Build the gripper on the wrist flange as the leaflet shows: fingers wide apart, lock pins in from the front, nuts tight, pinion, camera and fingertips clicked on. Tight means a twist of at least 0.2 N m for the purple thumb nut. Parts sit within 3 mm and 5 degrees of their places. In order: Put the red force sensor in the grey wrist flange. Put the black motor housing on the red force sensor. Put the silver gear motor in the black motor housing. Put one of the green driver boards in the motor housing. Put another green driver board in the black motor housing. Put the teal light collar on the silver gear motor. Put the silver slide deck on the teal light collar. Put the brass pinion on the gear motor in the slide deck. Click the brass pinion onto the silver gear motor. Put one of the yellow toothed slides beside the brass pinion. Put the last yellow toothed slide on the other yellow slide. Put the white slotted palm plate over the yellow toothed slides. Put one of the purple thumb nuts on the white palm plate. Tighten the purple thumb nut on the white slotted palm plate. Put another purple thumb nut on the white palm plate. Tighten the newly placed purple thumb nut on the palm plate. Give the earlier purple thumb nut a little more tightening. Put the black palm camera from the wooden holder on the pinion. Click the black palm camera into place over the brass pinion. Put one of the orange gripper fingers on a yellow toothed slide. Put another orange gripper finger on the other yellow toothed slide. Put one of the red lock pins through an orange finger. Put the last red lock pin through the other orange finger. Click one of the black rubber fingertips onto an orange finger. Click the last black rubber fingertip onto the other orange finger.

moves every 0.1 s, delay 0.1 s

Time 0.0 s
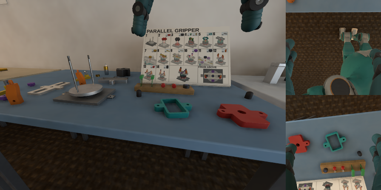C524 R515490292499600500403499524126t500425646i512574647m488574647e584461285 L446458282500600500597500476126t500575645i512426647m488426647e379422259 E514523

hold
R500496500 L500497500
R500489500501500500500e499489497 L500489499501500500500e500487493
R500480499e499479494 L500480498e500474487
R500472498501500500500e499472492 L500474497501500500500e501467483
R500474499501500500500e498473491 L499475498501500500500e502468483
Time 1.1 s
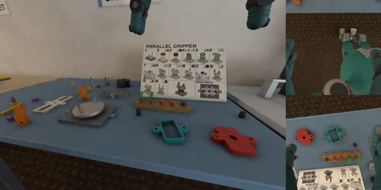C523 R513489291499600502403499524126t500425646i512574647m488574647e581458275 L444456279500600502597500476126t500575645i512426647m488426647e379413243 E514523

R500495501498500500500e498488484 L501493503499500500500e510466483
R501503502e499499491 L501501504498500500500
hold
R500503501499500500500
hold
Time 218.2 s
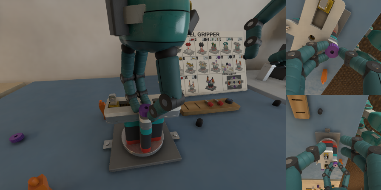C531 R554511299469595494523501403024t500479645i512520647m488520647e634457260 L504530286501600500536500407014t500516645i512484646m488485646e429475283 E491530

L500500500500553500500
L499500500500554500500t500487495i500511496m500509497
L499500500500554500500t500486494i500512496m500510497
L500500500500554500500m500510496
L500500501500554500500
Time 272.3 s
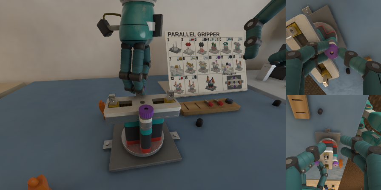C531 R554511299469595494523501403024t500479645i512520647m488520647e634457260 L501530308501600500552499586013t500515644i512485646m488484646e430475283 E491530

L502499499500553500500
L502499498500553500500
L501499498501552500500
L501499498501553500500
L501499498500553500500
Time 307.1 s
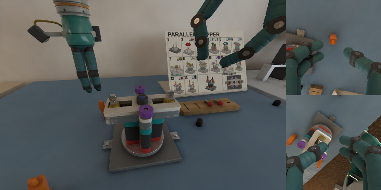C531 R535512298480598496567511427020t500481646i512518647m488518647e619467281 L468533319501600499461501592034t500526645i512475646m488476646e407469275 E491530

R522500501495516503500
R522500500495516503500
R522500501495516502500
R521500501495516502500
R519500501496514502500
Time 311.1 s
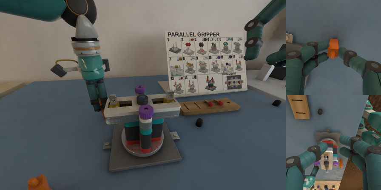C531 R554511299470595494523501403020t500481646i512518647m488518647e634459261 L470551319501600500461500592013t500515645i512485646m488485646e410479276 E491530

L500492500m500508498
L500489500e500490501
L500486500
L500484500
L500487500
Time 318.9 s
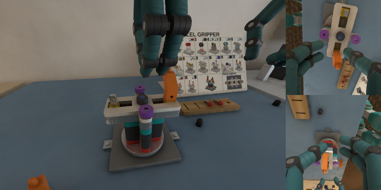C531 R554511299470595494523501403020t500481646i512518647m488518647e634459260 L500515290501600501469500595033t500526645i512475646m488475646e423457280 E491530

L458520474499486500500
L458520475499487500500
L458520475499487501500e460505479
L458519475500487501500e461504476
L461518477500488500500e463505474
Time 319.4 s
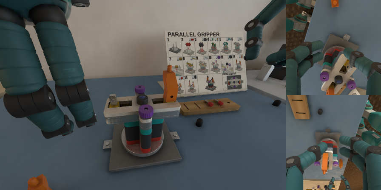C531 R554512299470595494523501403020t500481646i512518647m488518647e634459260 L476526276501600500445500584034t500526645i512475646m488475646e400461270 E491530

L466516479499489500500
L473512483499491501500
L481509489500494500500
L491505495500497500500
L497501498
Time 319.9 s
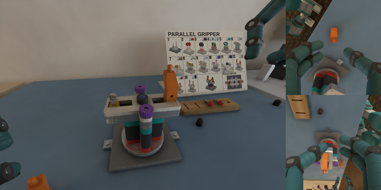C531 R554511299470595494523501403020t500481646i512518647m488518647e634459261 L461533267501600500432501574034t500526645i512475646m488475646e388463259 E491530

hold
hold
L502510502
L504520504500501500500
L504526504
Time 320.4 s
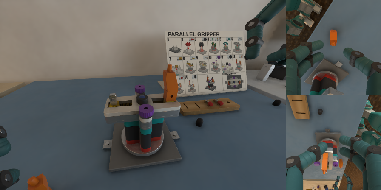C531 R554511299470595494523501403020t500481646i512518647m488518647e634459261 L462537268501600500432501574034t500526645i512475646m488475646e388466261 E491530

L503527503500501500500
L501525501
L500521500
L500516500
L500511500
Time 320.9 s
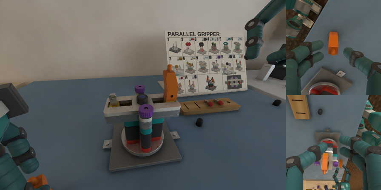C531 R554511299470595494523501403020t500481646i512518647m488518647e634459261 L463549268501600499433501574034t500526645i512475646m488475646e390475262 E491530

L500506500
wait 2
Lt500496500i500504500m500503500
Li500505500m500504500
Lt500496500m500504500
Lt500496500i500505500m500504500
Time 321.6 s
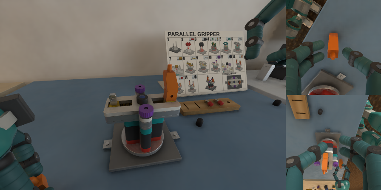C531 R554511299470595494523501403020t500481646i512518647m488518647e634459261 L463551268501600500433501574027t500523645i512479646m488478646e390476262 E491530

Lt500496500i500505500m500504500
Lt500496500i500505500m500504500
Lt500496500i500505500m500504500
Lt500496500i500505500m500504500
Lt500496500i500505500m500504500
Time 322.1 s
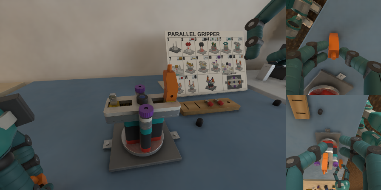C531 R554511299470595494523501403020t500481646i512518647m488518647e634459261 L463551268501600500433501574016t500518645i512485647m488483646e390476262 E491530

Lt500501500i500499500m500504500
Lt500497499i500503499m500501500
L500500500t500493497i500506497m500504498
Lt500488495i500509496m500506497
Lm500507497
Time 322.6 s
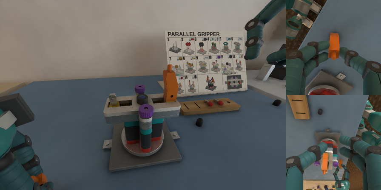C531 R554511299470595494523501403020t500481646i512518647m488518647e634459261 L463551268501600500433501574014t500517645i512486646m488485646e390476262 E491530

Li500508497
hold
hold
L500498500e501495501
L500496500
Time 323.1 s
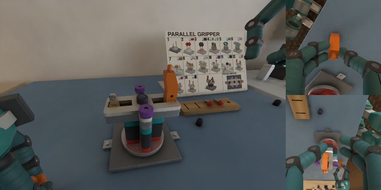C531 R554511299470595494523501403020t500481646i512518647m488518647e634459261 L463550268501600500433501574013t500516645i512486646m488485646e390475262 E491530

L500492500
L500489500
L500486500
L500484500
L500487500
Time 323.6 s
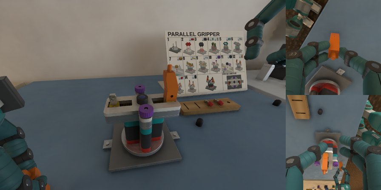C531 R554511299470595494523501403020t500481646i512518647m488518647e634459261 L463544268501600500433501574013t500516645i512486646m488485646e390471262 E491530

L500492500
hold
hold
hold
L502488502499503500500
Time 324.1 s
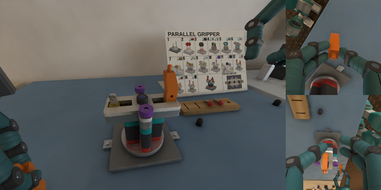C531 R554511299470595494523501403020t500481646i512518647m488518647e634459261 L463542268501600500433501574013t500516645i512486646m488485646e389470262 E491530

L505475504499507500500
L507462507500509500500
L509454509500511500500e507469502
L510451511499513500500e510468503
L512452512499513500500
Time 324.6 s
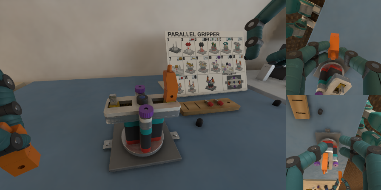C531 R554511299470595494523501403020t500481646i512518647m488518647e634459260 L467521272501600499448501585013t500516645i512486646m488485646e393456263 E491530

L516456516499513500500
L521460521499513500500
L528475528499512500500
L533492533499512499500
L532505532499512499500
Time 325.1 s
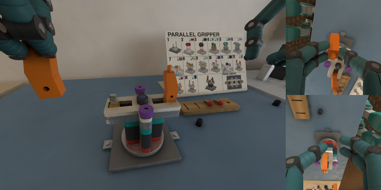C531 R554511299470595494523501403020t500481646i512518647m488518647e634459261 L480505285501600496470504595013t500516645i512486646m488485646e406450272 E491530

L528511528500510500500
L521513521501508500500
L514512514501505499500
L507507507501503499500
hold
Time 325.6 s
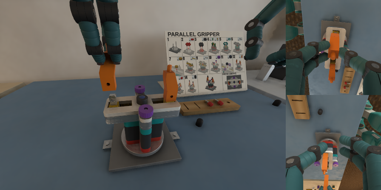C531 R554511299470595494523501403020t500481646i512518647m488518647e634459261 L490511295501600496483504598013t500516645i512486646m488485646e417455278 E491530

hold
hold
hold
L500503500500499500500
L500506500
L499506500
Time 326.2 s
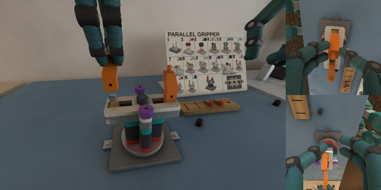C531 R554511299470595494523501403020t500481646i512518647m488518647e634459261 L490511295501600497482503598013t500516645i512486646m488485646e417455278 E491530

L499504500
hold
hold
hold
L500502500499499501500
L500505500
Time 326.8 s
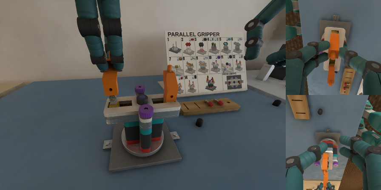C531 R554511299470595494523501403020t500481646i512518647m488518647e634459261 L490513295501600497482504598013t500516645i512486646m488485646e417456278 E491530

L500505500
L501503500
hold
hold
hold
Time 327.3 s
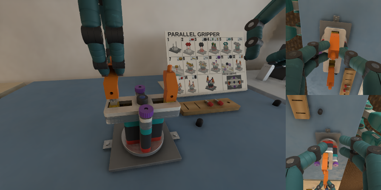C531 R554511299470595494523501403020t500481646i512518647m488518647e634459261 L490515295500600496481504598013t500516645i512486646m488485646e418457279 E491530

L499506499t500491497m500508497
L498511499
L498511500
L499508500
hold
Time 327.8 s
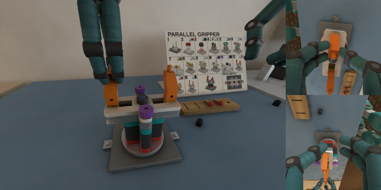C531 R554511299470595494523501403020t500481646i512518647m488518647e634459261 L489519295500600496481504598013t500516645i512486646m488486646e417459279 E491530

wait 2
Lt500493498i500506498m500506498
Lt500498499i500502499m500502499
Lt500501500i500499500m500499500
Lt500502500i500498500m500498500
Lt500503500i500497500m500497500
Lt500503500i500497500m500497500
Li500496500
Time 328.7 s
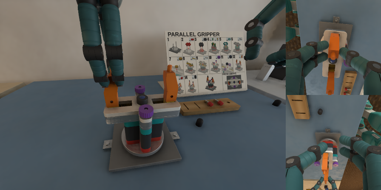C531 R554511299470595494523501403020t500481646i512518647m488518647e634459261 L489519295500600496481504598019t500520645i512483646m488482646e417459279 E491530

Lm500498500
Lt500501500i500497500m500498500
L500496500501500500500
L500491500t500501500
L500485500501500500500
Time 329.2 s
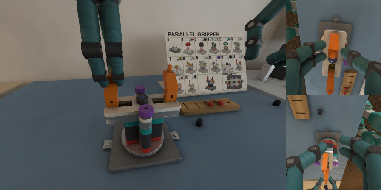C531 R554511299470595494523501403020t500481646i512518647m488518647e634459261 L489517295500600497481503598024t500521645i512479646m488480646e417458279 E491530

L500482500501500500500
L500480500502500500500
L500480500502500500500
L500488500
hold
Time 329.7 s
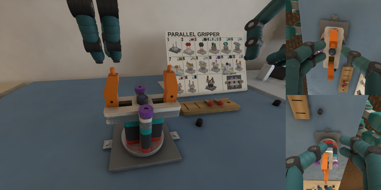C531 R554511299470595494523501403020t500481646i512518647m488518647e634459260 L489508295500600500481500598025t500522645i512479646m488480646e417453278 E491530

L500500500
hold
R500501501t500497500i500503500m500503500 L498499499m500499500
R501504504501497499500 L490496497500500499500
R502508507502493498500 L478492494501501497500
R503512511504489497500 L465489491501502494500
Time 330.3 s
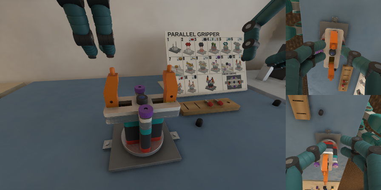C531 R555513300471596494528502404025t500478646i512520647m488521647e634460262 L485506294502600500482500598025t500522645i512479646m488479646e411452275 E491530

R505515514505486497500 L456488488501502493500e450497467
R505517515505485496500 L452491486501502493500
R505517516505485496500 L451494485501502493500
R505517516504484496500 L451498485501503493500
R505516516504484495500 L451501486501503493500
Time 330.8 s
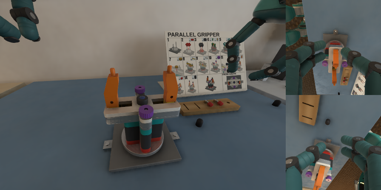C531 R558522308479598495554507416026t500478646i512521647m488521647e631467268 L459502287516599503486500599025t500522645i512479646m488479646e384453252 E491530

R505516516504485495500 L452506486501502494500
R506517516504485496500e494506509 L453511487501502494500
R506516516504485496500 L457514488502502494500
R505516515504485495500 L464515489502502494500
R505516515503485495500 L472514492501502496500
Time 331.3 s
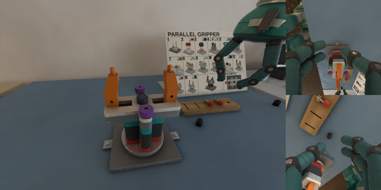C531 R561531317488599497576507436026t500478646i512521647m488521647e627471273 L436508280528596505490498599025t500522645i512479646m488479646e369454222 E491530

R505517516502484496500 L481511495500501497500
R505517516502484496500 L490506498
R505517515502485495500 L497502499
R505515514502486496500
R504513513502487496500
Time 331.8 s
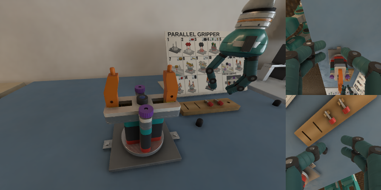C531 R564540325497600498592502461026t500478646i512521647m488521647e623477278 L431511278531595505491498600025t500522645i512479646m488479646e368453216 E491530

R503510510501490497500
R502507507501494498500
R501504503501497499500
hold
hold
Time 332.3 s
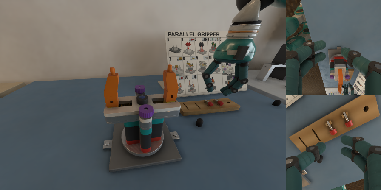C531 R565544329500600499596500471026t500478646i512521647m488521647e621479280 L431511278531595505491498600025t500522645i512479646m488479646e368453216 E491530

hold
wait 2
R500508500
R500516501
R500522501
R500523500
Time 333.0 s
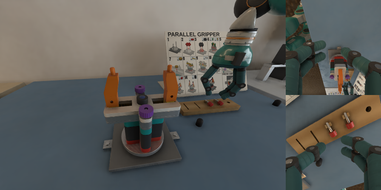C531 R565549329500600499596500471026t500478646i512521647m488521647e620481280 L431511278531595505491498600025t500522645i512479646m488479646e368453216 E491530

R500521499
R500517500
R500513500
R500509500
R500504500
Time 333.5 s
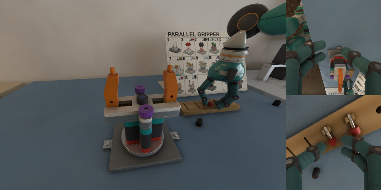C531 R565558329500600499596500471026t500478646i512521647m488521647e620486280 L431511278531595505491498600025t500522645i512479646m488479646e368453216 E491530

hold
R500500500
Rt500505500i500495500m500494500
hold
Rt500505500i500495500m500494500
Rt500505500i500495500m500494500
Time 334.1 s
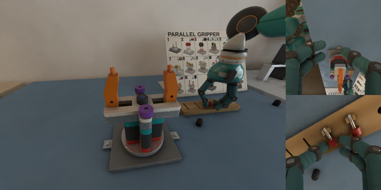C531 R565558329500600499596500471017t500483646i512517647m488517647e620486280 L431511278531595505491498600025t500522645i512479646m488479646e368453216 E491530

Rt500505500i500495500m500493499
Rt500505500i500495500m500493499
Rt500500499i500495500m500492499
Rt500500499i500500499
Ri500500499m500491498
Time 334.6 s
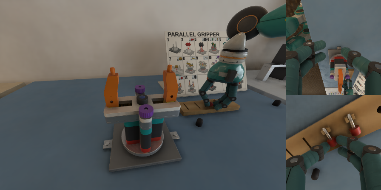C531 R565558329500600499596500471011t500485646i512513647m488514648e620486280 L431511278531595505491498600025t500522645i512479646m488479646e368453216 E491530

Rm500490498
Rt500503499i500496499m500494497
Rt500506498i500494498m500492496
Rt500508497i500492498m500491496
Ri500493498m500490496
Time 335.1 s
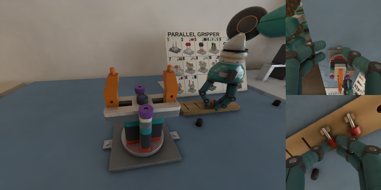C531 R565559328500600499596499471009t500486645i512512646m488512648e620486280 L431511278531595505491498600025t500522645i512479646m488479646e368453216 E491530

hold
Rt500506498
R499499502
R499497502
R499494502
R499490502
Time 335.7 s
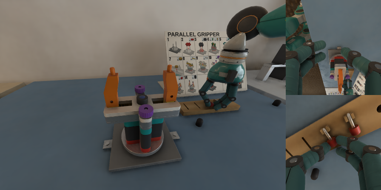C531 R565558329500600499596500471006t500487645i512513647m488507646e620485280 L431511278531595505491498600025t500522645i512479646m488479646e368453216 E491530

R500488500t500503499i500493498m500499500
R500484500t500501500i500495498m500503501
R500485500m500503501
R500489500t500502499
R500494500
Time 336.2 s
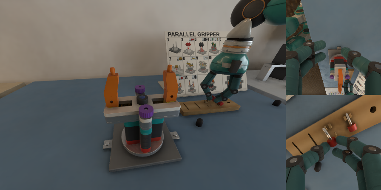C531 R565551329500600499596500471006t500486646i512512647m488506645e620482280 L431511278531595505491498600025t500522645i512479646m488479646e368453216 E491530

hold
hold
hold
R500489500
R499476500499500500500
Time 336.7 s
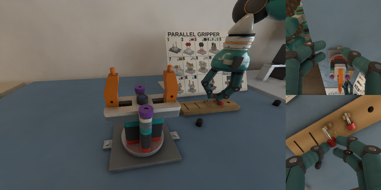C531 R565548329500600499596500471006t500486645i512512647m488506646e621481280 L431511278531595505491498600025t500522645i512479646m488479646e368453216 E491530

R498464498
R496459493
R489464483
R482474472499501500500
R478486464
